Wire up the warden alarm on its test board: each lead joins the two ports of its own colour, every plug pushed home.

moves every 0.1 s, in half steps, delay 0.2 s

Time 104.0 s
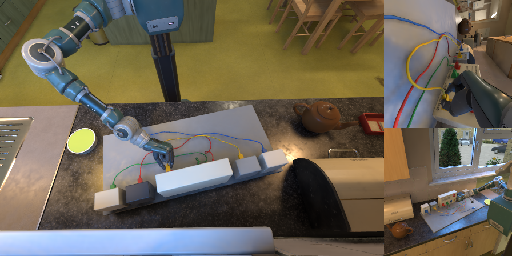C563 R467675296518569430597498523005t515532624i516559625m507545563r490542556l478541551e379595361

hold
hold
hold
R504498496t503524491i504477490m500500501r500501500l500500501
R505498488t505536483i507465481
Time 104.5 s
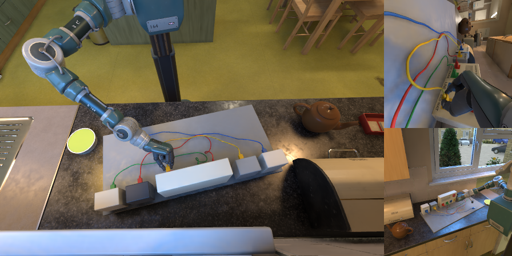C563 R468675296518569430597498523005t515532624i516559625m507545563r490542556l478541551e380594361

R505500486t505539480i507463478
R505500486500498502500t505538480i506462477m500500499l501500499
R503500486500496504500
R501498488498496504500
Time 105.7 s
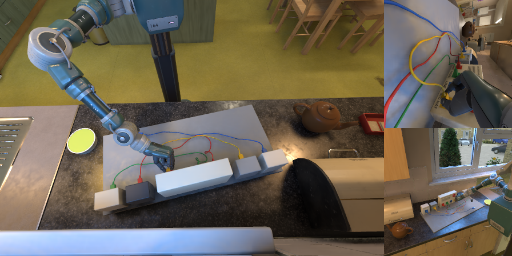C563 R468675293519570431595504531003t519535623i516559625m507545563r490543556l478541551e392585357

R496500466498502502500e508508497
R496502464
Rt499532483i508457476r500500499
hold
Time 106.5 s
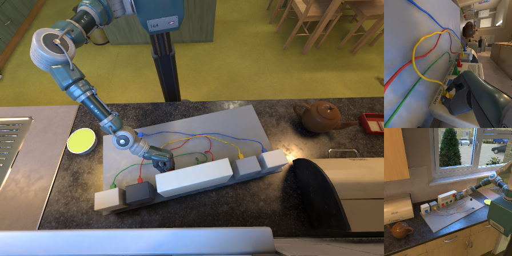C563 R468675289520570431594505533000t521538622i516563626m507545563r490543556l478541551e393585357

R507502512501510492500t501526488i506466484
R505500514500506496500t502509497i502488497
R503500514t502501499i500501500
R503500510t502500499i500502500
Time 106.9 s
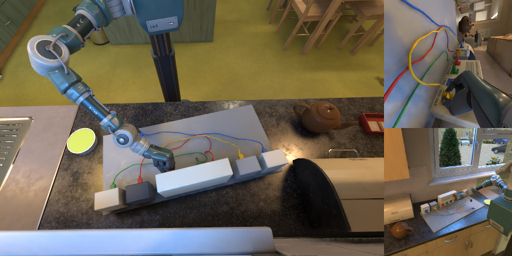C563 R468675290519569430597498524002t518537623i516562626m507545563r490543556l478541551e386591359

Rt502500499i500503500
R504500506t502500499i500503500
Rt501497500i500505500m500500502r500499501l500499501
Rt499493501i500505499r500497503l501497503
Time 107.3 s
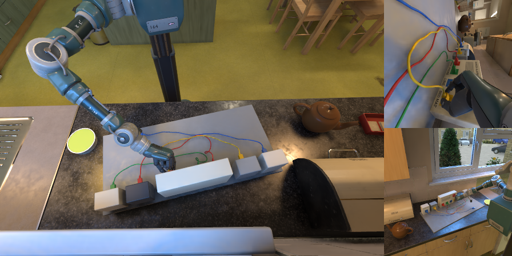C563 R469675291518569430597498523006t518533623i516564626m507545563r490543556l478541551e385592359

Rt497491501m500498507r500498506l500498505
Rt496494501m500498508r500499504
Ri499500500m500499507r500500503l500500503
Rm500501505r500500502l500501503
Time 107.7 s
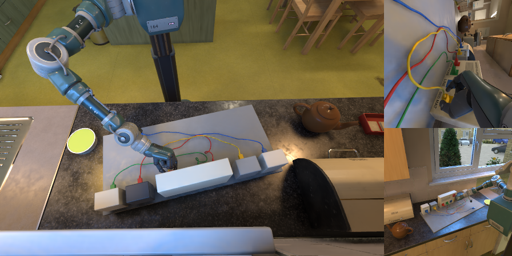C563 R469675291519570431597498524016t517525624i516570625m507543568r490540560l478539554e385592359

Rt500501500m500500502r500500502
Rm500501502r500500502l501500502
R500498502r500500502
Rr500500502l501500501
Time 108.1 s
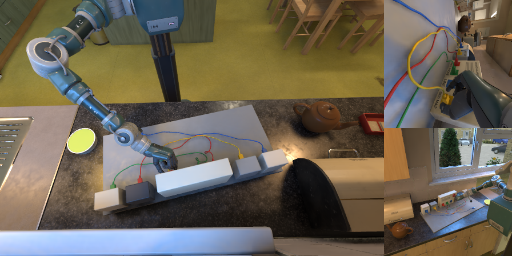C563 R469675291518570431597498524017t515524624i515570625m507543574r490540563l478540558e385592359

Rr500500502l500500501
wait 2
R499492508
R499484514
R494472528500508500500
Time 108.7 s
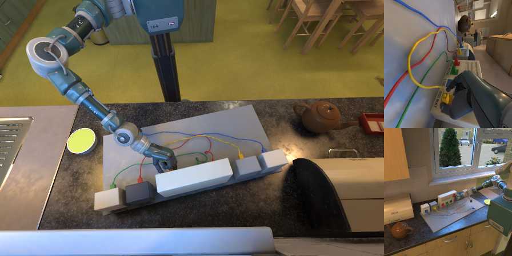C563 R469675291518570431597498523017t515525624i515570625m507544575r490540566l478539559e384592359

R491464540502518500500
R489466549502530500500
R487470549502540498500e441572536
R481472549502548498500e462568532
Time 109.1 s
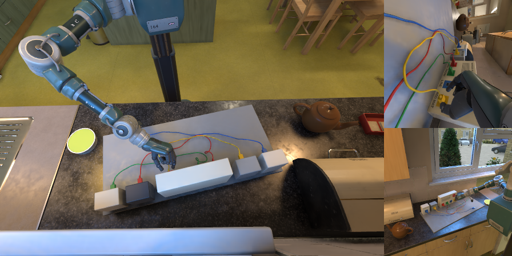C563 R467669297512570430599498514017t515525624i515570625m507544575r490540566l478539559e373598365

R478474557502556500500
R472484566504562500500
R467490568504566498500
R467500568504566498500
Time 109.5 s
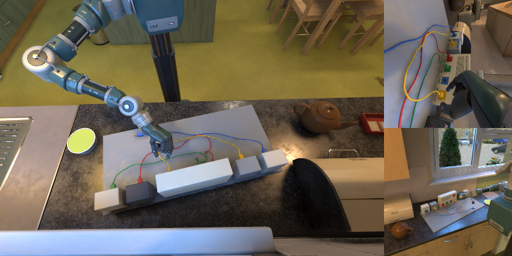C563 R462664307490572431598496482017t515525624i515570625m507544575r490540566l478539559e367608369

R467508568504566500500e533530488
R468514566506566500500e541530485
R466522564506566500500e545538487
R466528562506566500500e549544491
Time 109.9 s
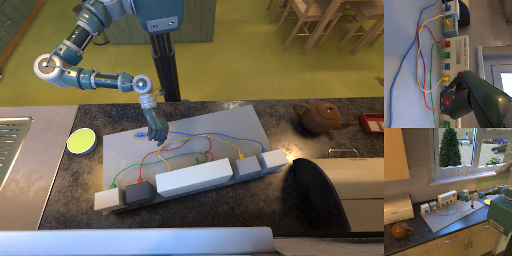C563 R453663321462574445579495438017t515525624i515570625m507544575r490540566l478539559e370616369

R470530556506566500500e551546493
R475530546506562502500e549536493
R486530535506550502500e546488475
R490524525506540500500e545428455
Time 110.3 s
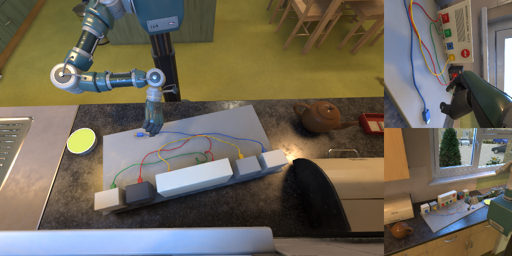C563 R445668335443577472540496409017t515525624i515570625m507544575r490540566l478539559e380624368

R489516517504532502500e535426460
R491510513502522502500e526454478
R497506510502512500500e511480491
Re504490496
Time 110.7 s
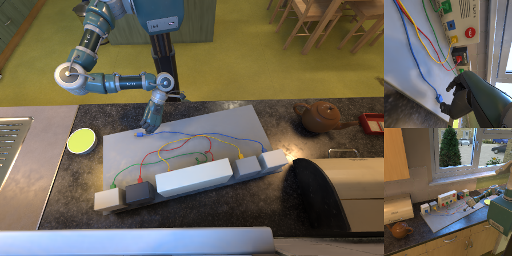C563 R441674342437578494508499400017t515525624i515570625m507544575r490540566l478539559e390615360

hold
hold
hold
hold
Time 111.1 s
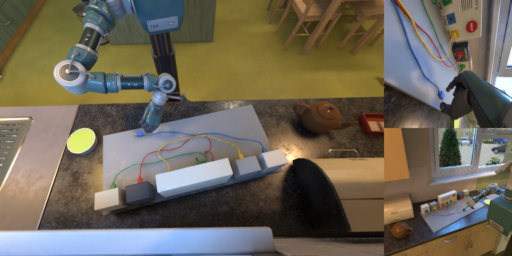C563 R441674342437578497505500400017t515525624i515570625m507544575r490540566l478539559e391613360

R494502494
R487508487e490486499
R479518483e488480499
R475526484e484488503
R477528488500502500500e484498505
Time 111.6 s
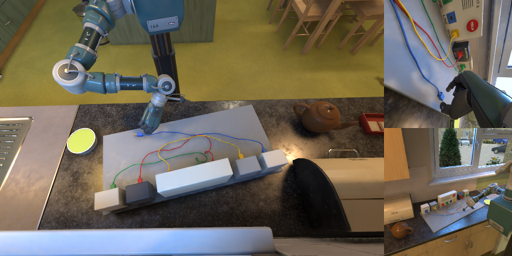C563 R439676340437578497505500400017t515525624i515570625m507544575r490540566l478539559e389611360

R482528495t500501500i500497500
R490520499t500504500i500495500
R496512502i500495500
R498504502i501495500
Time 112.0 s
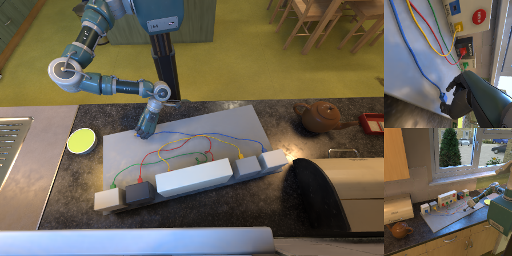C563 R435681338437578497504500400017t515525624i515569625m507544575r490540566l478539559e387611360

Rt500503500i501495500
Ri501495500
R502500502t499503500i500495500
Rt499503500i500495500
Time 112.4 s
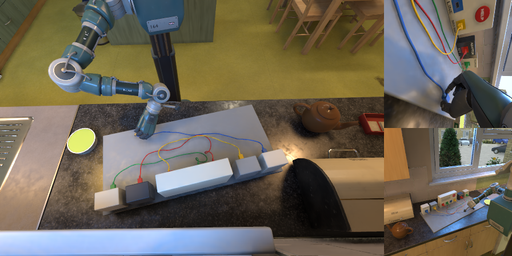C563 R434683337437578497504500400010t515529624i516563626m507544575r490540566l478539559e386612361

Rt499500500i500498499
Rt501505499i501494498m500500498r500500499l501500499
Rt502511497i502489496m500500497r500500497l501500497
Rt502514496i502487495m500500497
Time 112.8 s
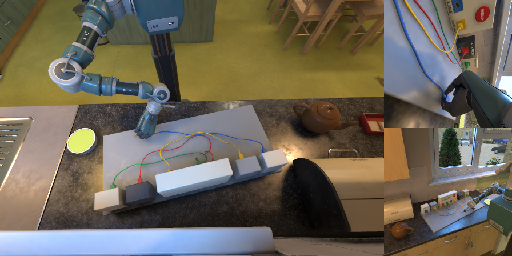C563 R434683337437578497504500400007t515530624i516559626m507544575r490540566l478539559e386612361

Rm500500497r500500497
Rt501514496i502487495m500500497r500500497l501500498
R504492502500494500500m500500497l501500498
R506486502500486500500m500500497r500500497l500500498
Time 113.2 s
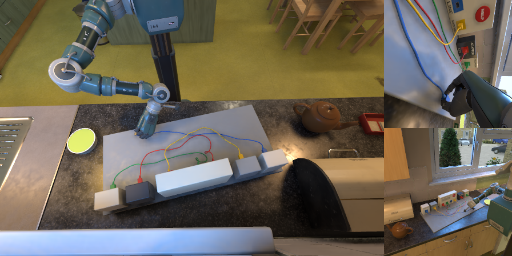C563 R434683337437578497504500400005t515531624i516558625m507544571r490540563l479539557e386612361

R510474501500470500500t502514496m500500497r500500497l500500498
R518464497500456500500
R533456490500450500500i502487496m500500497r500501498l500501498
R547454481500448500500e486454499
